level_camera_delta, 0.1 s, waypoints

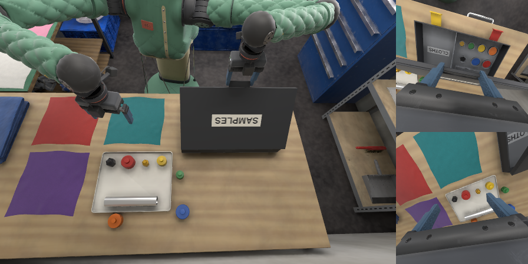R -261 558 307, 0 100 0, 99 0 -14, 110. L 181 549 465, 0 100 -3, 100 0 2, 80. Base. Camera 825, 4 91 42, 100 -4 0

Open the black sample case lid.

R500500500500500500500 L499478478492500500496 B500500500
